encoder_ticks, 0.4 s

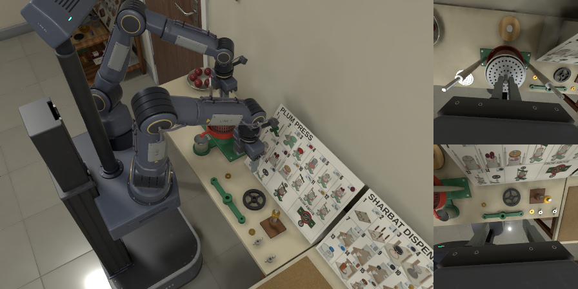R joints -58 7 -69 112 -15 62 -4, 359 -306 242, 0 0 -100, -1 -100 0, 74. L joints -44 39 -15 84 -8 68 34, 453 -17 239, 0 -1 -100, -2 -100 1, 11. Torso joints 512. Base. Camera -111 -887 1236, 33 54 -78, 85 -53 -1
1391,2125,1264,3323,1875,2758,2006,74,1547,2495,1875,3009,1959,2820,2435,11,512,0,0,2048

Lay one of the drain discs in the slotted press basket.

1391,2125,1264,3323,1875,2758,2006,74,1563,2526,1876,3052,1958,2743,2435,0,512,0,0,2048
